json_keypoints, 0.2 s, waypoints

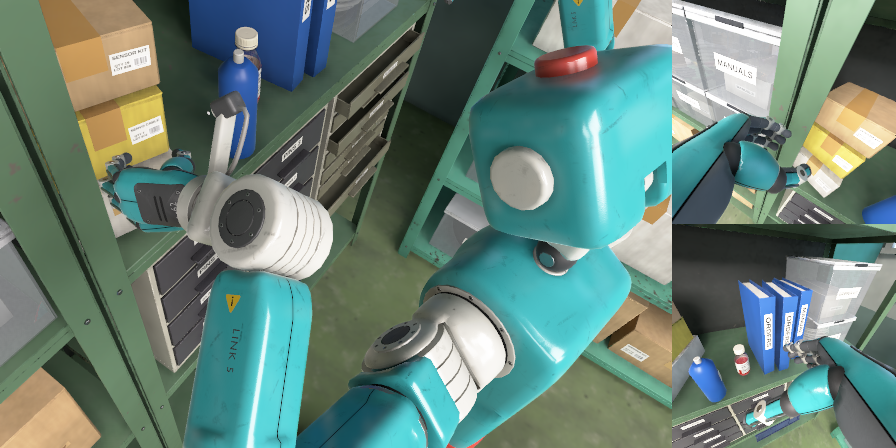R 352 -198 1455, 39 63 -67, 85 -52 0, 63, tips 10 -8 81, 14 69 82, 3 70 83, -8 70 80, -19 69 68. L 291 248 1444, 76 -45 -47, -45 -88 11, 32, tips 10 -11 82, 14 -52 83, 3 -53 83, -8 -53 80, -19 -53 72. Camera 2 373 1782, 35 -49 -80, -66 -73 16
{"right": {"points": [305.2, -273.8, 1535.2, 316.6, -175.8, 1455.0, 387.7, -219.5, 1455.2], "thumb": [9.8, -7.6, 81.3], "index": [13.9, 69.4, 82.1], "middle": [2.6, 69.8, 82.7], "ring": [-8.3, 70.1, 80.3], "little": [-18.6, 68.6, 67.6]}, "left": {"points": [199.9, 301.7, 1499.8, 279.5, 225.0, 1446.5, 302.8, 270.5, 1440.7], "thumb": [10.0, -10.9, 82.2], "index": [13.8, -52.0, 83.0], "middle": [2.7, -52.6, 82.6], "ring": [-8.2, -52.7, 80.3], "little": [-18.6, -53.5, 71.9]}}

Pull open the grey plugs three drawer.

{"right": {"points": [304.8, -273.3, 1535.3, 316.3, -175.4, 1455.2, 387.4, -219.1, 1455.5]}, "left": {"points": [212.7, 307.5, 1449.0, 297.3, 234.6, 1402.0, 310.9, 263.1, 1393.7], "thumb": [10.0, -19.9, 80.2], "index": [13.8, -47.0, 82.0], "middle": [2.7, -49.6, 81.6], "ring": [-8.2, -52.0, 80.3], "little": [-18.6, -53.4, 72.0]}}
